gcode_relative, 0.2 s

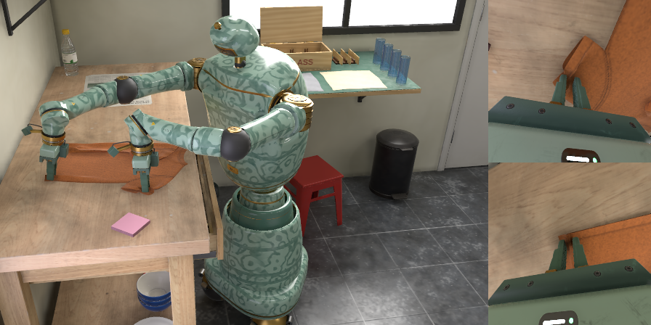R 736 -217 896, 15 -13 -98, -65 -76 0, 14. L 551 38 895, 0 1 -100, -65 -76 -1, 14. Base. Camera 1245 1217 1737, -60 -63 -49, -73 68 1

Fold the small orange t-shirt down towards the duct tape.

T1 G91 G1 X-1.6 Y-1.8 Z0.0 A0.0 B0.0 C0.0 S9.6
T2 G91 G1 X-1.9 Y-2.1 Z0.5 A0.0 B0.0 C0.0 S9.8
